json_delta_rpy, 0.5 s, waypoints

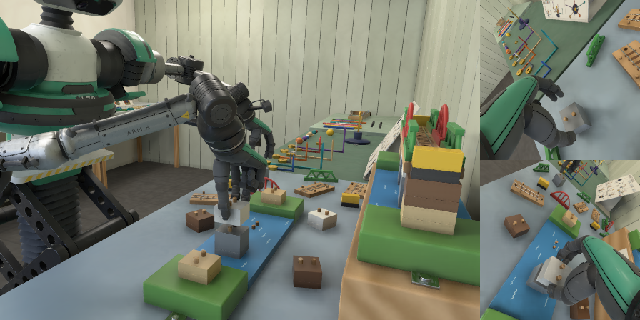R 526 -59 103, 1 0 -100, 0 100 0, 39, tips 15 19 124, 23 73 126, 7 73 125, -10 43 56, -22 41 51. L 400 426 83, 1 0 -100, -32 -95 -1, 65, tips 15 -7 124, 24 -86 125, 6 -87 125, -10 -41 66, -21 -39 59. Base. Camera 770 -601 331, -38 89 -23, 92 40 2

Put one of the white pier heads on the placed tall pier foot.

{"right": {"position": {"x": 1.3, "y": 0.0, "z": -6.9}, "rotation": {"roll": 0.0, "pitch": 1.0, "yaw": -0.5}, "grip": 0.25, "thumb": {"thumb_x": 0.8, "thumb_y": 13.9, "thumb_z": -1.9}, "index": {"index_x": -0.8, "index_y": -7.5, "index_z": -1.2}, "middle": {"middle_x": -0.2, "middle_y": -6.4, "middle_z": -2.0}, "ring": {"ring_x": -0.2, "ring_y": 0.3, "ring_z": -0.2}, "little": {"little_x": 0.5, "little_y": 0.0, "little_z": -0.1}}, "left": {"position": {"x": -0.7, "y": 0.0, "z": 0.5}, "thumb": {"thumb_x": 0.1, "thumb_y": -0.1, "thumb_z": 0.0}, "index": {"index_x": -0.1, "index_y": 0.0, "index_z": -0.1}, "middle": {"middle_x": 0.0, "middle_y": 0.5, "middle_z": 0.0}, "ring": {"ring_x": -0.1, "ring_y": 0.0, "ring_z": 0.0}, "little": {"little_x": -0.4, "little_y": 0.0, "little_z": -0.6}}, "base": {"forward": 0.1, "left": 0.1, "turn_left": 0.0}}
